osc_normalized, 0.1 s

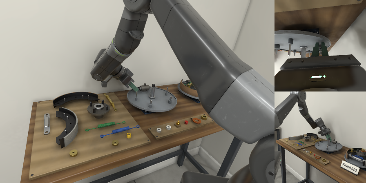R 597 330 43, 40 -58 -71, 82 57 0, 8. Base. Camera -142 242 386, 90 9 -43, 15 -99 9

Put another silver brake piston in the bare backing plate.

[0.010, -0.011, 0.000, 0.000, 0.000, 0.000, 0.99, 0.000, 0.000, 0.000]
